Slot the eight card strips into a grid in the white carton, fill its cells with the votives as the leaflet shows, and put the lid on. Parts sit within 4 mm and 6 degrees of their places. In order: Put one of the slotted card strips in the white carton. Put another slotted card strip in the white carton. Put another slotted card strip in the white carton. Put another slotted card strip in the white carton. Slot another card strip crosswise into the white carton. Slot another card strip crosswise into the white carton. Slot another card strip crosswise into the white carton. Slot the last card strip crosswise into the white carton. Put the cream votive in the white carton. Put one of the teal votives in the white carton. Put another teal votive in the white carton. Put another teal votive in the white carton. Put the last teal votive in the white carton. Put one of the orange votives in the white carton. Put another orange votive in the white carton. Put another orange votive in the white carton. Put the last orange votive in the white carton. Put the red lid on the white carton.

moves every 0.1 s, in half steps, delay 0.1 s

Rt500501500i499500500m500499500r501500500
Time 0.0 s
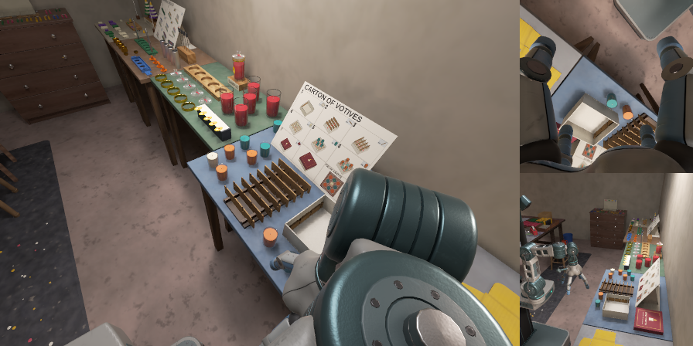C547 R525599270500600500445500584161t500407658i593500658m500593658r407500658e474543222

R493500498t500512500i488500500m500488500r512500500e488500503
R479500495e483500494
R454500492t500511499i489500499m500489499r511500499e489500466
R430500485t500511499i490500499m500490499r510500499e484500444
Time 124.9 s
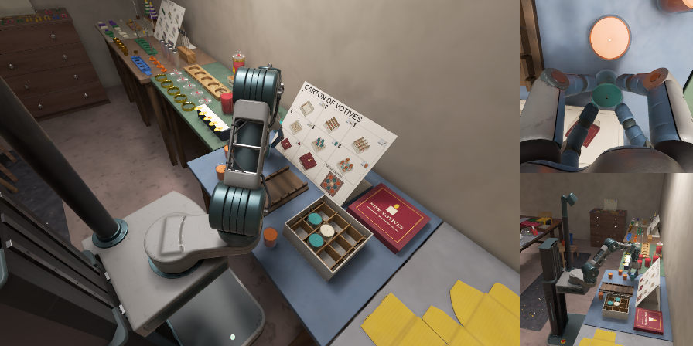C547 R512656437500600500502500600042t500470657i531500658m500531657r470500657e501563371

R500494500
R500482500r516500493
R500462500
R500438500
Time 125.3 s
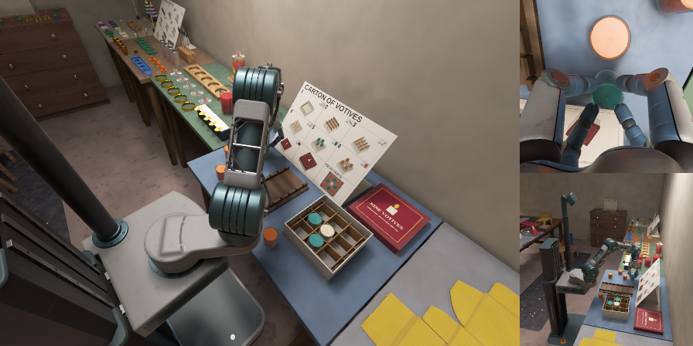C547 R512654437500600500502500600040t500472657i530500657m500530657r471500656e501562371

R501424497
R504420494
R511436479
R524460456
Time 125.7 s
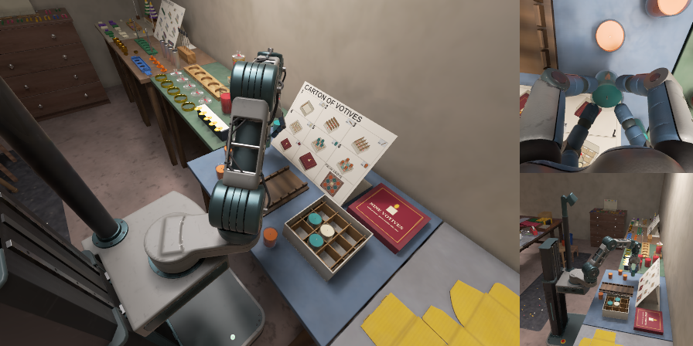C547 R512640436500600500502500600040t500472657i530500657m500530657r471500657e500558367

R536482432
R544494416501502502500
R548498410
R551498407500502500500
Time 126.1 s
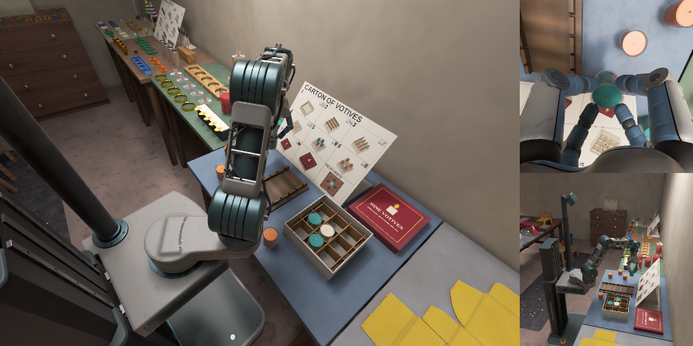C547 R518635424500600500502500600040t500472657i530500657m500530657r471500657e502553355

R551498407
R549498407498502501500e508488428
R549500407498504501500e507494431
R549500407
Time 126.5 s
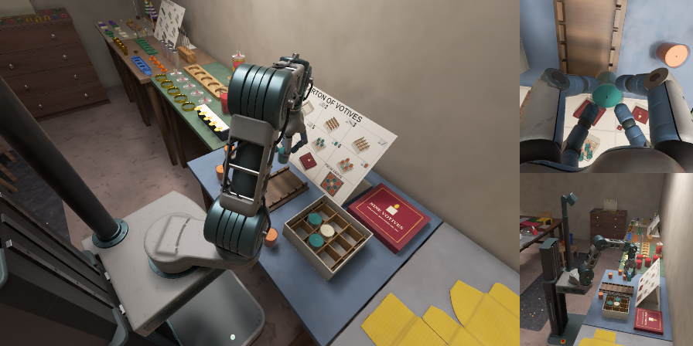C547 R529634404500600501504499600040t500472657i530500657m500530657r471500657e503549339

R549498407
R549498407498502501500
R549500407498504501500
R549500407
